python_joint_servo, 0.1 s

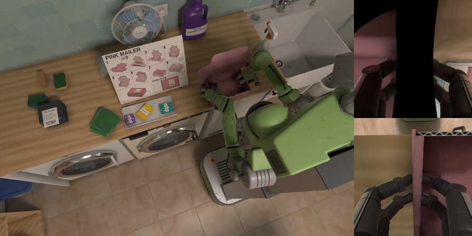R joints -19 -32 88 54 48 -133 -22, 445 -75 933, 7 0 -100, 0 100 0, 3, tips 18 -5 143, 18 14 144, -18 13 143, -18 -5 143. L joints -10 -53 55 101 8 -60 -64, 485 152 936, 79 -3 -62, 4 100 0, 7, tips 18 13 144, 18 -11 144, -18 -8 142, -18 13 144. Torso joints 740. Base. Camera -34 549 2021, 34 -14 -93, -34 -94 2
right.servo_j([-0.338, -0.565, 1.529, 0.940, 0.834, -2.324, -0.386])
right.gripper.move(0.003)
right.move_thumb(0.018, -0.005, 0.143)
right.move_index(0.018, 0.014, 0.144)
right.move_middle(-0.018, 0.013, 0.143)
right.move_ring(-0.018, -0.005, 0.143)
left.servo_j([-0.183, -0.933, 0.962, 1.765, 0.136, -1.052, -1.109])
left.gripper.move(0.007)
left.move_thumb(0.018, 0.013, 0.144)
left.move_index(0.018, -0.011, 0.144)
left.move_middle(-0.018, -0.008, 0.142)
left.move_ring(-0.018, 0.013, 0.144)
torso.move(0.740)
base.move(0.000, 0.000, 0.000)

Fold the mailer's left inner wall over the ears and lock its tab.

right.servo_j([-0.339, -0.565, 1.530, 0.940, 0.834, -2.323, -0.385])
right.gripper.move(0.000)
right.move_thumb(0.018, 0.014, 0.131)
right.move_index(0.018, -0.017, 0.125)
right.move_middle(-0.018, -0.019, 0.123)
right.move_ring(-0.017, 0.027, 0.120)
left.servo_j([-0.184, -0.927, 0.940, 1.753, 0.118, -1.016, -1.111])
left.gripper.move(0.006)
left.move_thumb(0.019, 0.011, 0.143)
left.move_index(0.018, -0.009, 0.143)
left.move_middle(-0.018, -0.004, 0.140)
left.move_ring(-0.018, 0.006, 0.142)
